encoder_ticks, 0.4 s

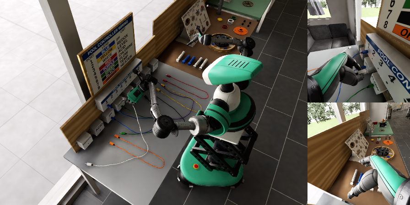R joints 149 86 -111 133 -128 103 -42, 495 -399 263, 70 1 -71, 0 -100 0, 96, tips 15 -12 123, 21 106 124, 4 106 125, -13 107 122, -28 104 102. L joints 130 50 -107 105 -122 102 -30, 615 297 210, 58 3 -81, 3 -100 -2, 3, tips 16 -34 124, 16 -58 125, 7 -45 63, -10 -43 57, -22 -41 51. Torso joints 160. Base. Camera -14 975 1353, 32 -52 -79, -85 -53 0
3744,3031,784,3556,588,3218,1575,96,15,-12,123,21,106,124,4,106,125,-13,107,122,-28,104,102,3524,2622,834,3242,657,3211,1708,3,16,-34,124,16,-58,125,7,-45,63,-10,-43,57,-22,-41,51,160,0,0,2048

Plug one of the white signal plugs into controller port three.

3743,3031,784,3556,588,3217,1575,96,15,-12,123,21,106,124,4,106,125,-13,107,122,-28,104,102,3514,2601,836,3200,652,3193,1693,0,16,-40,122,16,-52,123,7,-45,62,-10,-43,56,-21,-41,51,160,0,0,2048
